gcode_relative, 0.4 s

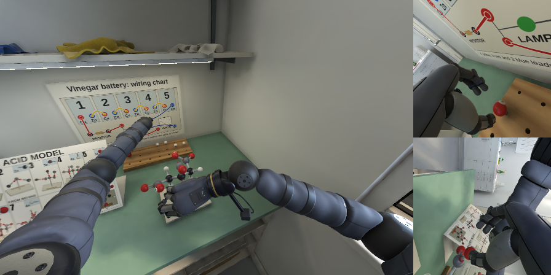R 323 216 210, 23 77 -59, -94 34 8, 38, tips 15 20 124, 24 74 125, 6 73 125, -10 40 66, -21 39 59. L 547 691 109, -12 23 -97, 25 -94 -25, 41, tips 15 -19 125, 24 -74 125, 6 -75 125, -9 -40 66, -21 -39 60. Base. Head 22 33. Camera 133 33 589, 78 31 -55, 37 -93 0

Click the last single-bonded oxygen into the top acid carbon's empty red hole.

T1 G91 G1 X0.0 Y0.0 Z0.0 A0.0 B0.0 C0.0 S38.1
T2 G91 G1 X-0.2 Y3.3 Z-21.9 A-0.2 B0.5 C0.0 S40.6
